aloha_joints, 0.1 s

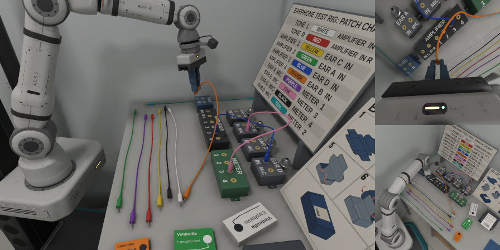R joints -28 16 88 -8 70 53, 550 229 960, 15 -6 -99, -38 -92 0, 10. Torso joints 293. Camera 640 -533 1281, -14 84 -53, 99 15 -1
[-0.488, 0.287, 1.536, -0.132, 1.220, 0.921, 0.09, 0.293]

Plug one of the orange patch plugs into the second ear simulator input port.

[-0.482, 0.238, 1.587, -0.224, 1.118, 0.851, 0.00, 0.293]
